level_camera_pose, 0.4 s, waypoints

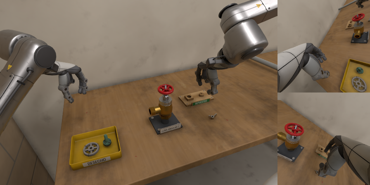R 218 353 529, 0 100 1, -22 -1 98, 27, tips 15 21 123, 17 81 124, 7 47 81, -11 43 71. L -241 317 489, 0 100 0, -38 0 -93, 39, tips 14 -23 134, 25 -78 135, 7 -79 135, -11 -44 71. Base. Camera 510, -4 55 83, 100 7 0
R554588382500600501478499598027t500500500i500500500m500500500r500500500 L440579372500600500462500407039t500500500i500500500m500500500r500500500 B500500500

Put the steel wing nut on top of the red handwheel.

R566608383500600500469499595018t501506499i500493499r500500499
